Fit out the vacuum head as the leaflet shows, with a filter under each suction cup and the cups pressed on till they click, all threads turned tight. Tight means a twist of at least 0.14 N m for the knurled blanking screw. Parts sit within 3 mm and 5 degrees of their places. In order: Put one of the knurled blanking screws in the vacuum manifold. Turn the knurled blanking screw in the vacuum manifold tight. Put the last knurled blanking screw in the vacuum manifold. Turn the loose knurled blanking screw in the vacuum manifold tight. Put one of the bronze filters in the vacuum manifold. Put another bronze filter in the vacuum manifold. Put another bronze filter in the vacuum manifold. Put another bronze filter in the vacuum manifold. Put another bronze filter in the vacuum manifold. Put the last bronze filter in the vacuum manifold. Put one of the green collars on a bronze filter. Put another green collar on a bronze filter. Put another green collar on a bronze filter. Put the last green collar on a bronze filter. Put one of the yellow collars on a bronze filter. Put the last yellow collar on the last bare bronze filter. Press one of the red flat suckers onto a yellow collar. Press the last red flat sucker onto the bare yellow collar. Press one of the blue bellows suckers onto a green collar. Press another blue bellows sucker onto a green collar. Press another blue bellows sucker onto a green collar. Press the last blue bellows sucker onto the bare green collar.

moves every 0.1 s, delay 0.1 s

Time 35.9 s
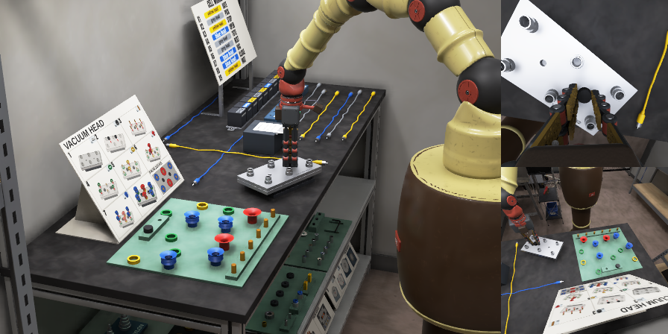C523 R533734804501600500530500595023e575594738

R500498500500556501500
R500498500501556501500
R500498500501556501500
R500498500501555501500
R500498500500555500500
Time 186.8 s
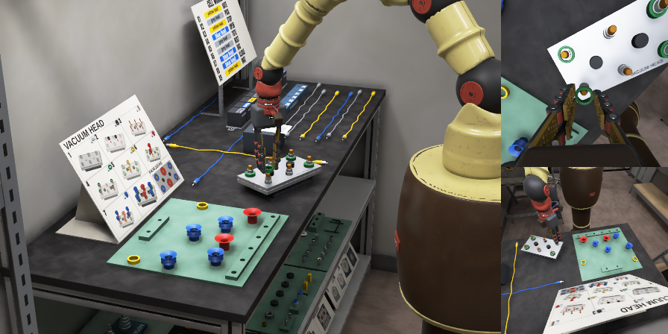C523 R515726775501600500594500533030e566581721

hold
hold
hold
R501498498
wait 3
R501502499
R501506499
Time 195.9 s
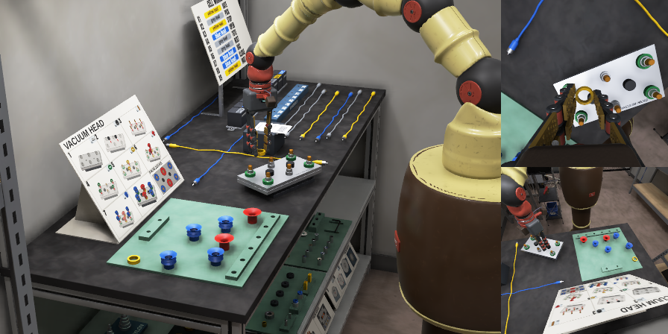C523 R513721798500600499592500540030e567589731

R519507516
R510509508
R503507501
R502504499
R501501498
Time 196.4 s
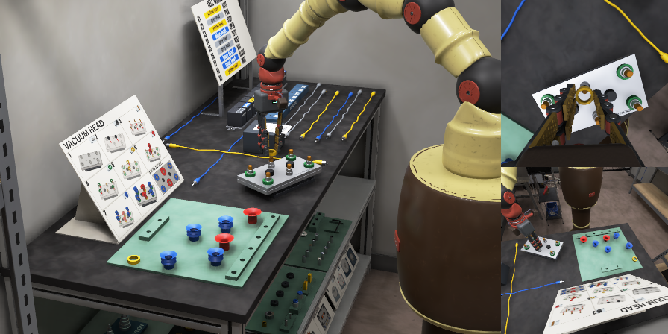C523 R518725803501600500592500540030e569592735

R502500499
hold
hold
hold
hold
R501502499
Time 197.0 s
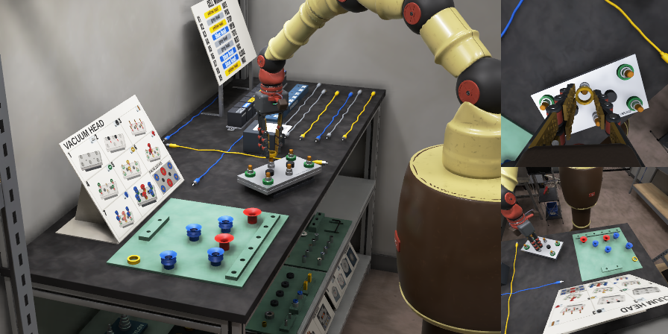C523 R518726803500600500592500540030e569593735

R501506499
R501511499
R501511500
R501511499
R501509499
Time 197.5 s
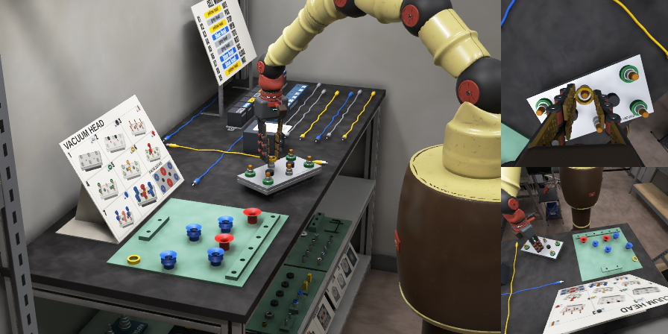C523 R518731803501600500592500540030e568597736

R501507499
R501505498
R501502498
hold
hold
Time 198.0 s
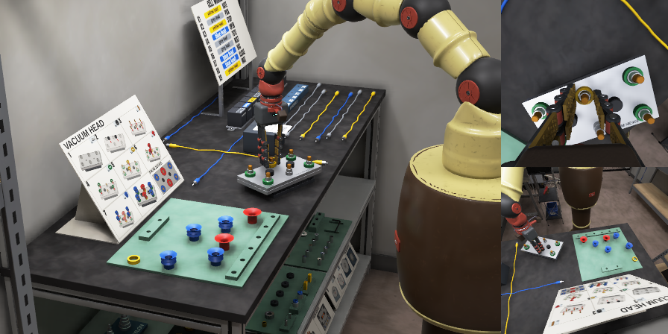C523 R518734803500600500592500540030e567599736

hold
R501500499500500500513
R501501499
R501501499
hold
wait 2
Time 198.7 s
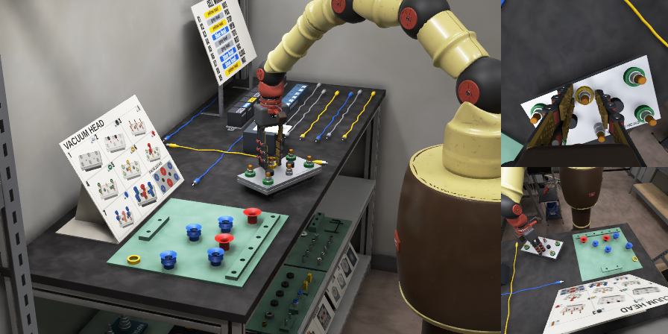C523 R518735803501600500592499540041e567600737

hold
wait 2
R501488498
R499477495500500500503
R491468486500499500500
R484469473500497500500
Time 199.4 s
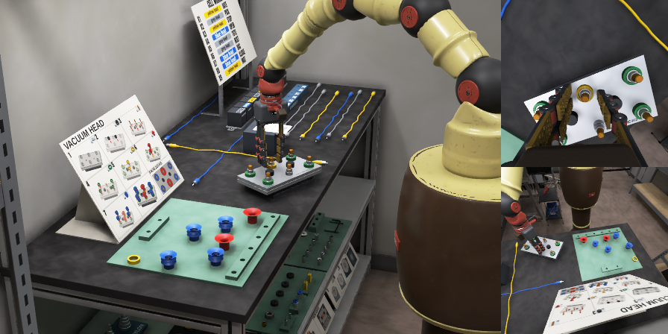C523 R517730802500600500592500540043e567594734

R474478461500495500500
R469489454500495500500
R466499450500495500500
R466502451500495500500
R467503451499495500500
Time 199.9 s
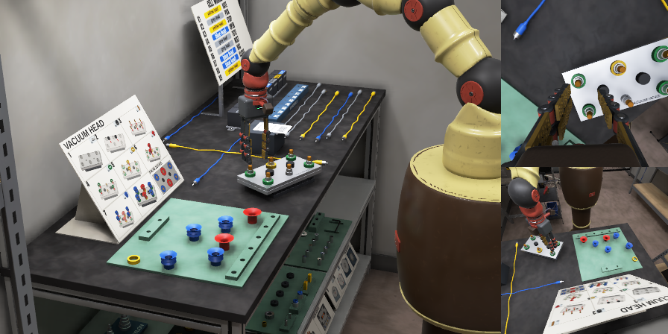C523 R502723782500600501588499547046e559587722

R467503451499496500500
R467503451499496501500
R466504450500495501500
R466503451500495501500
R466503450500495500500
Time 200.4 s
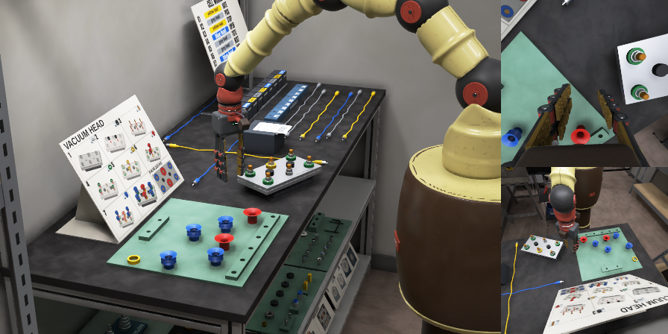C523 R485726757501600501584499554046e549588709

R467503451499495500500
R467504451499495500500
R467504451499495501500
R466503451500495501500
R467503450500495501500
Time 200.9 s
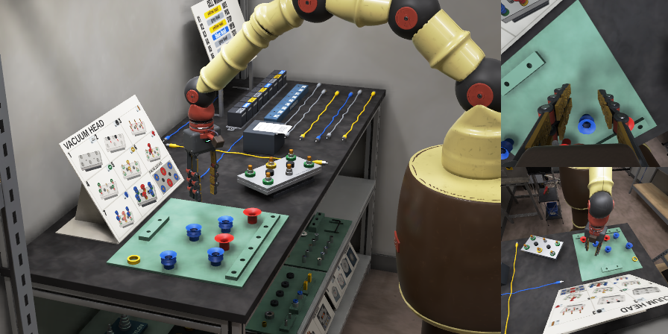C523 R467729732501600500579499561046e539592695

R467504450500495501500
R467503451499496501500
R466503451499495501500
R466503451500495501500
R467504450500495500500
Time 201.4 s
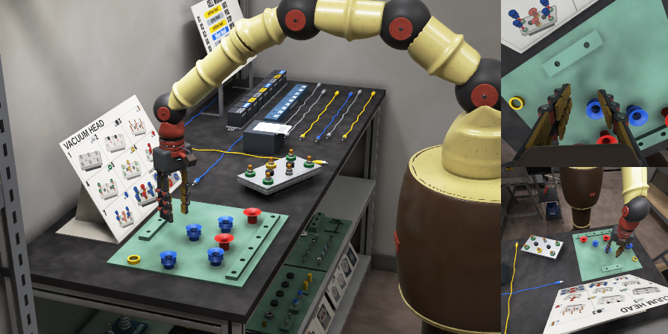C523 R449732708501600500573499568046e530600682

R467504450500495500500
R467505452499495501500
R471508456499496501500
R475510463500497501500
R485512475500498501500
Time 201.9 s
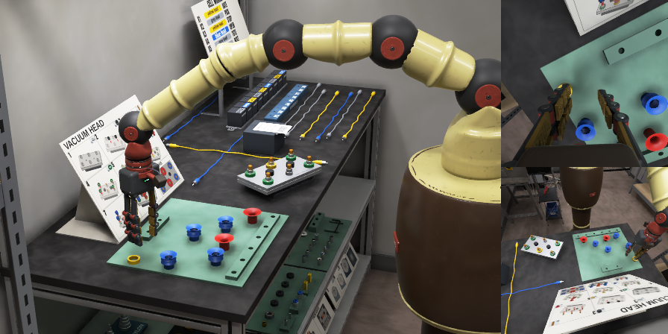C523 R432736684501600500568499573046e522615669

R493511487
R499506497
R501501500
hold
hold
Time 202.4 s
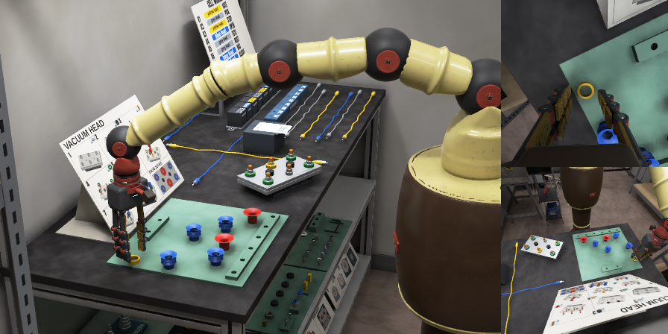C523 R429740679501600500567499574046e521620667

hold
hold
R502498501
R502498502
hold
hold
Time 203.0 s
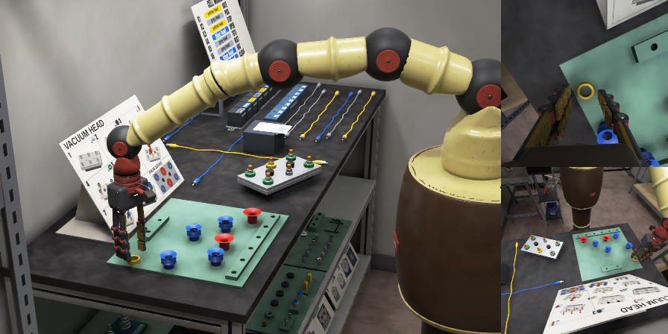C523 R429740679501600500567499574046e521620667

hold
R502502500
R502506501
R502508501
R501507501500500501460
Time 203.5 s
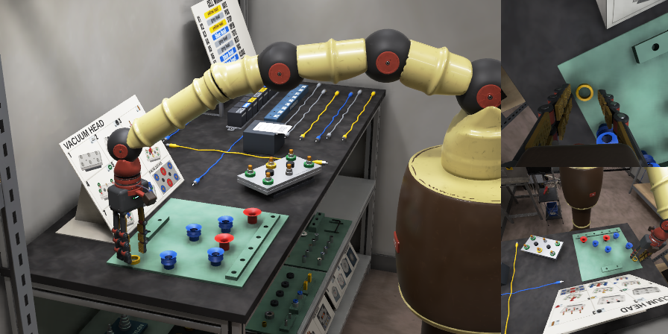C523 R429743679501600500567499574046e521622667

R502505500500500500460
R503503500500500500460
R502500500
hold
R502498500500500500460
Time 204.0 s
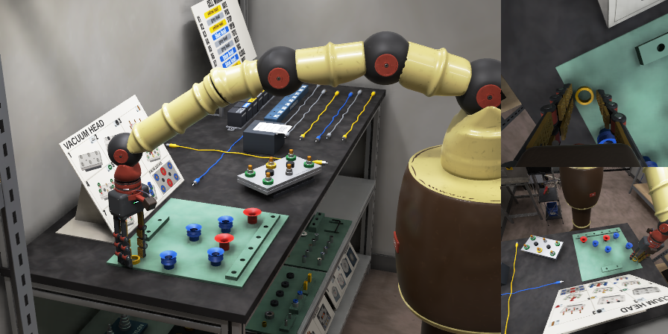C523 R429745679500600500567499574033e521624667

hold
hold
hold
hold
hold
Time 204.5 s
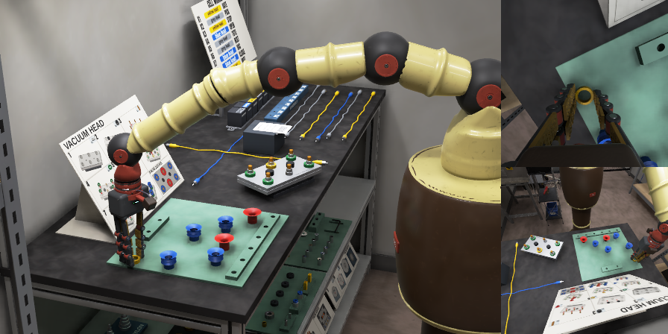C523 R429745679501600500567499574030e521624667

R503488501
R504476503
R510462510
R519458518
R529462529
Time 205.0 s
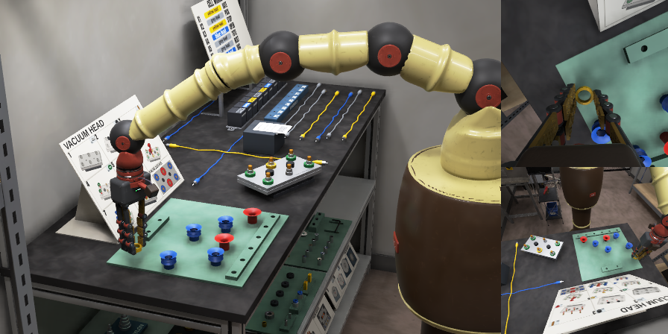C523 R432733683500600501567500574030e524610669

R536472538
R540485543
R540492544
R541496544
R542496544
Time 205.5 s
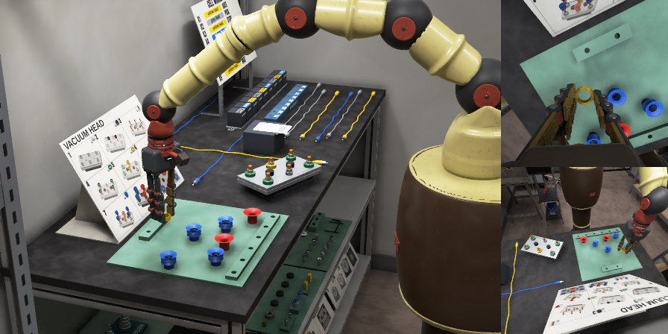C523 R451725704500600500567500574030e533592681

R542495544
R542494543
R542495543
R542495543
R542496542
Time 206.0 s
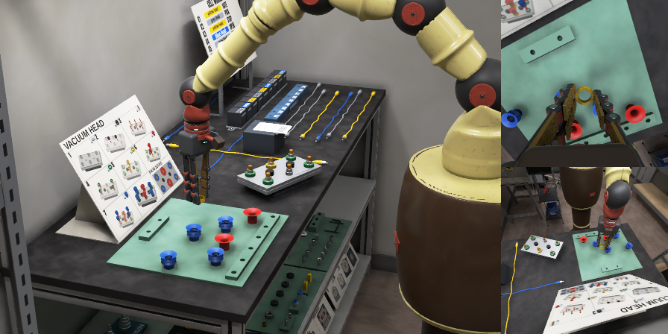C523 R470724724500600500567500574030e541584691

R541495542
R542495542
R541495543
R542495543
R542495543
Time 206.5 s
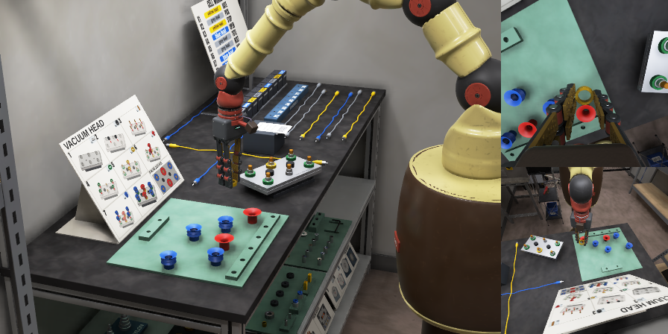C523 R493722749500600500567500574030e554578706

R542495542
R541496542
R541495542
R541495543
R541495543
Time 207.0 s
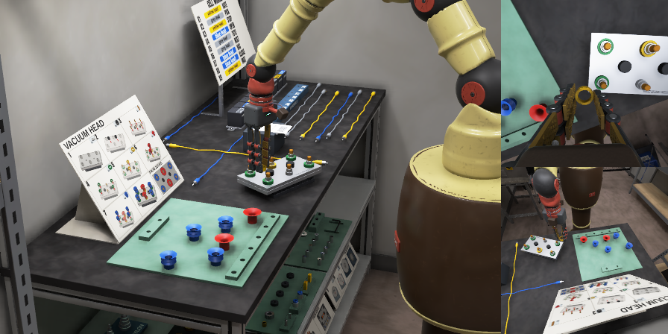C523 R514721771500600499567500574030e566576718

R541497542
R537500538
R532504532
R521508520
R511510509
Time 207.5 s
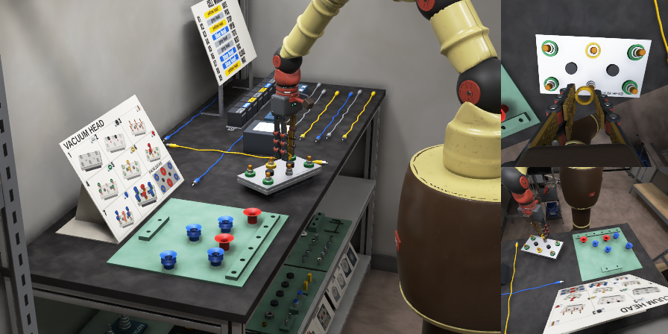C523 R530723789500600499567501574030e575579728

R503508502501499500500
R501505499
R501502499
hold
hold
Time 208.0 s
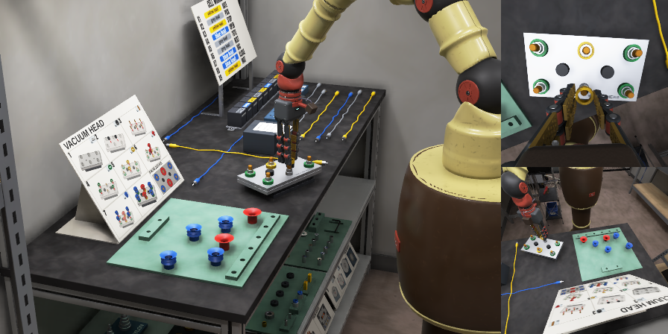C523 R531726790500600500566500575030e575581730

hold
R501498498
hold
hold
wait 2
R501498498
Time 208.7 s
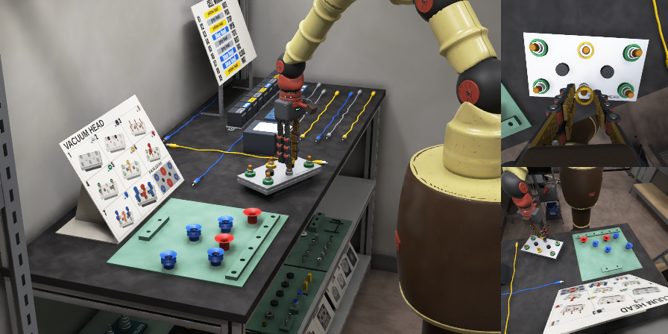C523 R531726790500600500566500575030e575581729

hold
hold
hold
R501502498
R500506498
R501511498
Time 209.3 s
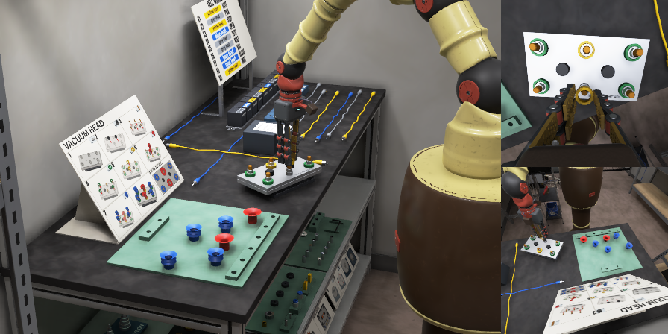C523 R531727789500600500566500575030e574582730

R501512499
R501511499
R501509499
R501506499
R501505499
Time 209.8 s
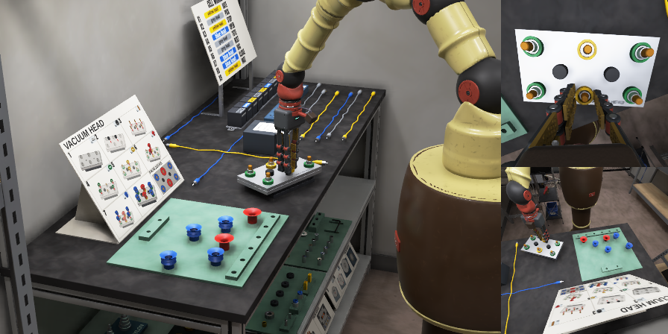C523 R531733789500600500566500575030e573586731

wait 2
R501498499
hold
R501498499500500500513
R501500499
R501501499
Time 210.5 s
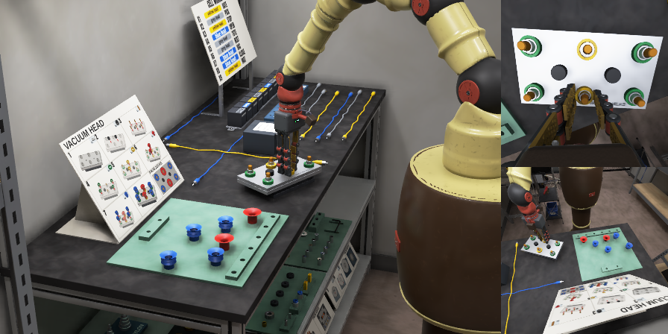C523 R531735789500600500566500575030e573587732

R501501499
R501499499
hold
hold
R501488498
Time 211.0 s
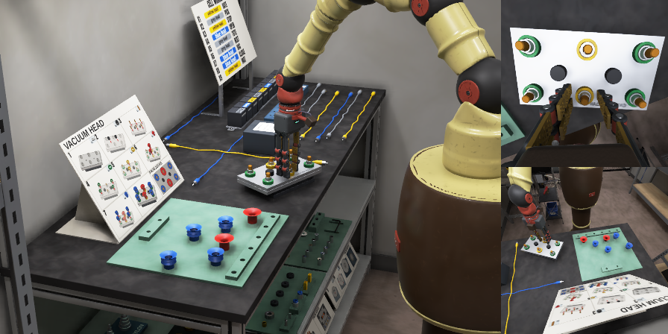C523 R531735789500600500566500575043e573588732

R500478496500500500519
R494470487
R489471474
R482479460
R478489451
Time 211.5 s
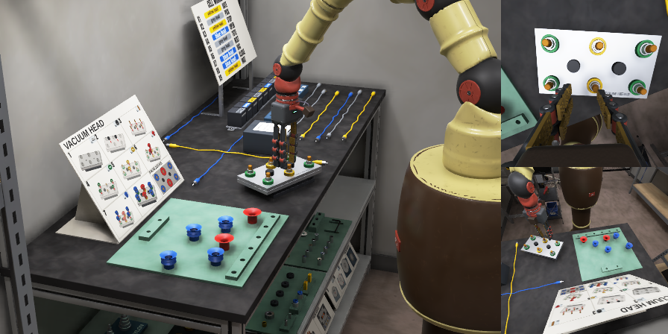C523 R528725783500600500566500575044e573580727

R476500447
R476504448
R476506449
R476506448
R477506447
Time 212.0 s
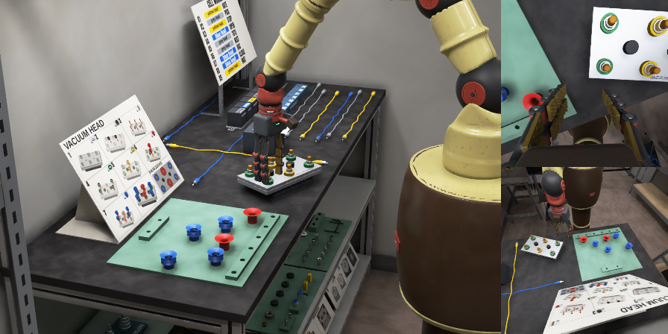C523 R514727754501600500566499575062e563575711

R477507449
R479510454
R482512461
R489513474
R495511487
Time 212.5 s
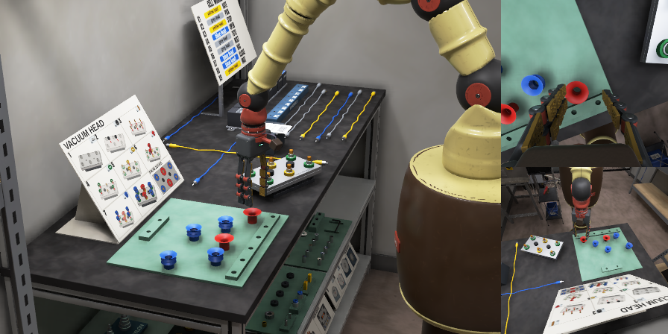C523 R503732733501600500566499575062e555577700

R499506496
hold
hold
hold
R501500497
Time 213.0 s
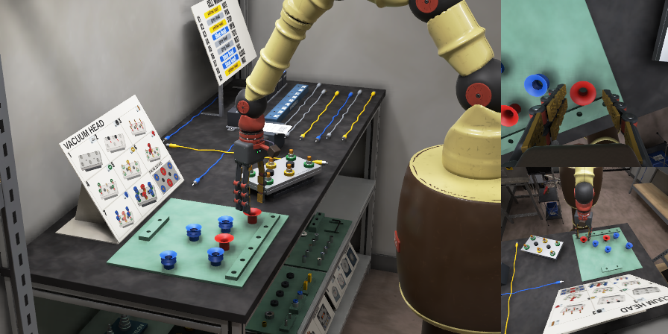C523 R503734732501600500566500575062e554578700

R502501496
R502504496
R502505497
R502507498
R501507498
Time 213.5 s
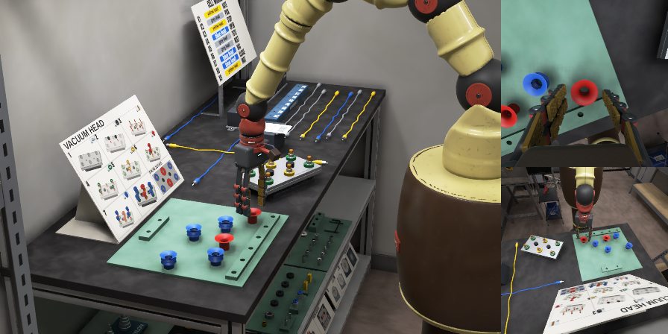C523 R503737731501600500566500575062e553580700

R501507499
R501506499500500501460
R501504499500500501460
R502502499500500500460
hold
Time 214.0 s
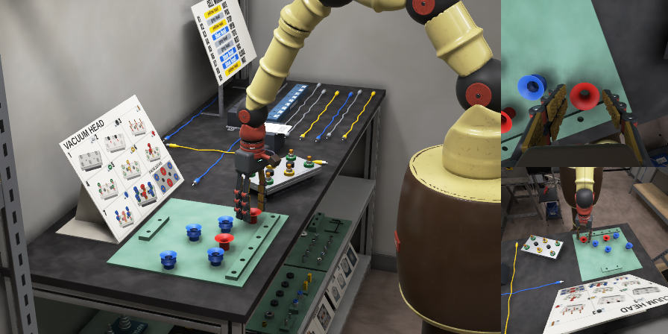C523 R503741731500600499566500575062e552583701

R501499499
R500498499501500500460
R501498499501500500460
R501498499500500500460
R501498499500500500490
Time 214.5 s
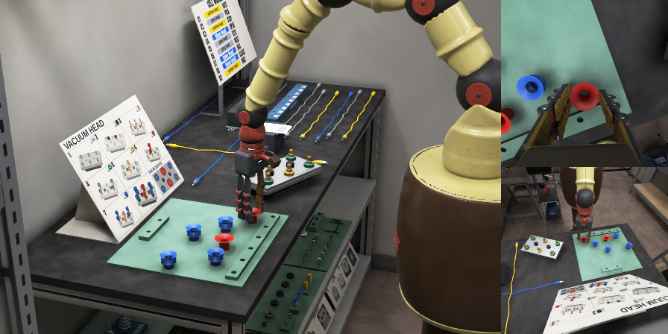C523 R503741731501600500566500575047e552583701

R501498499500500500490
R501498499500500500490
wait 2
R501488500
R502477502
R503464511
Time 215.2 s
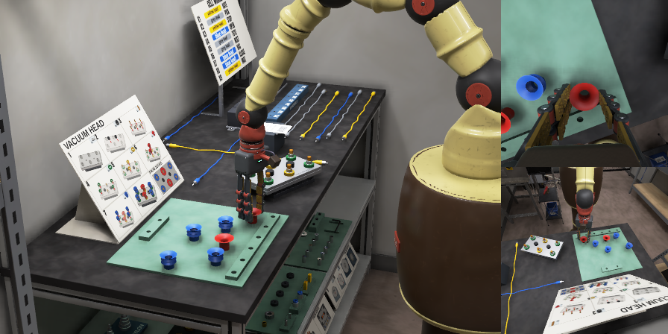C523 R503739731500600500566500575046e553580700

R507459521
R508462535
R510471545500500500500
R511482553
R511487556
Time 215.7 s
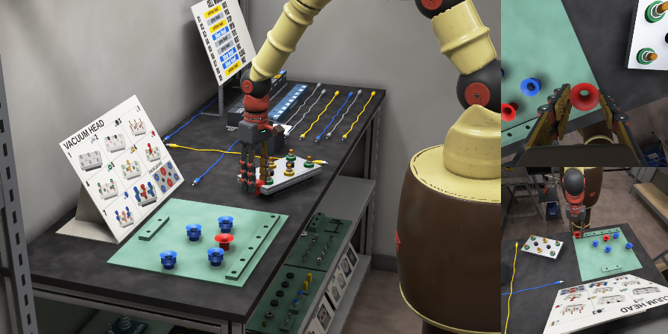C523 R506723744500600500566500575046e560572705

R513492555
R513492555
R513492554
R512492555
R513493555
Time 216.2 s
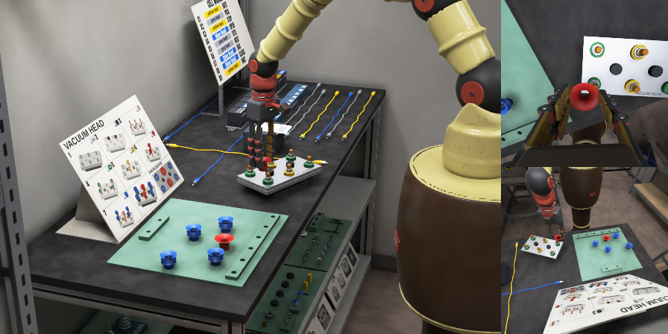C523 R512719776500600499566501575046e567578721

R513495554
R511498549
R509502541
R506506526
R504509512
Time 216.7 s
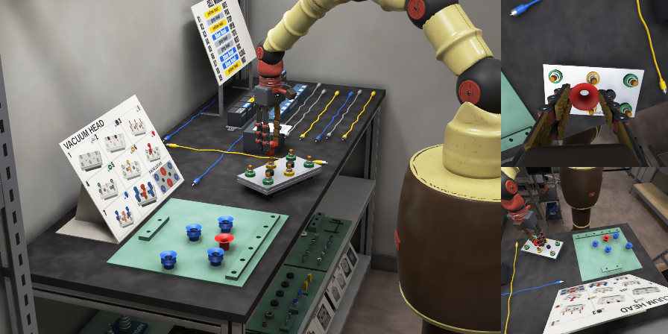C523 R518719801500600499566500575046e570588733

R502507502
R501504499
R501501499
hold
hold
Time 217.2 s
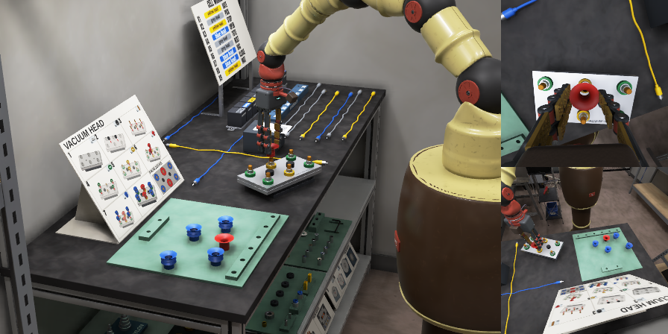C523 R518722803500600500566500575046e569591734

hold
hold
R502501498
R502504498
R502507499
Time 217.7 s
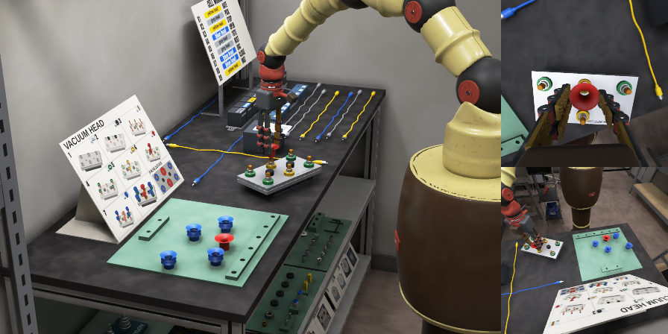C523 R518723803500600500566500575046e569591734

R501507499
R501508499
R501507498
R501505499
R501503499
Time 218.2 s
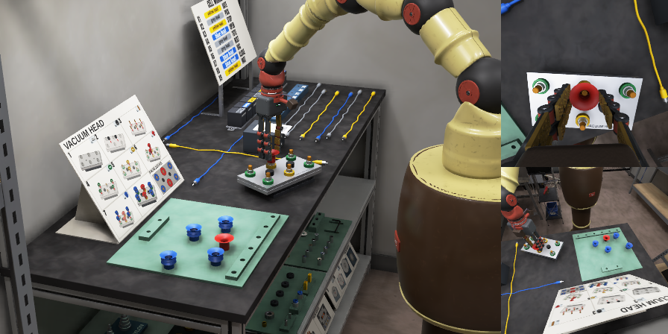C523 R518728803500600500566500575046e569594735

hold
hold
hold
R501502499
R501506499
R502509498
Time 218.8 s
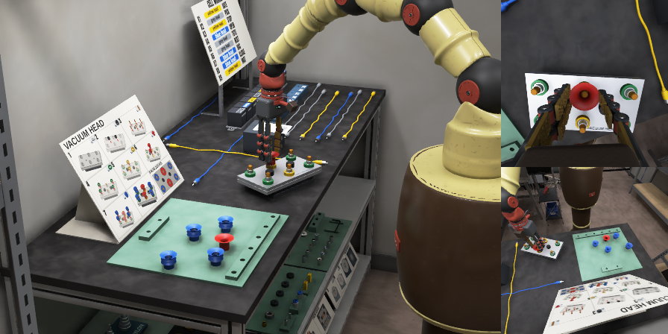C523 R518729803500600500566500575046e568595735

R502511498
hold
R502510497
R502509497
hold
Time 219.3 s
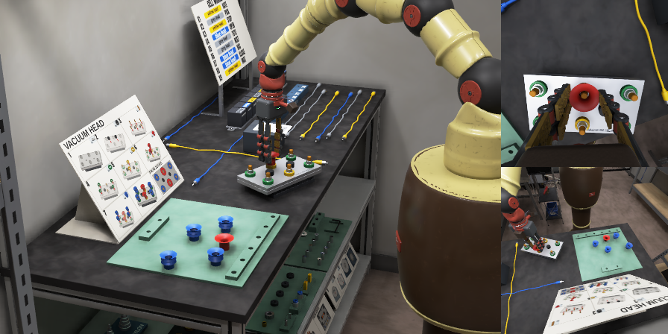C523 R518730803500600501566499575046e568597736

hold
R502506497
R502502497
R502500497
R502497497
R502496497
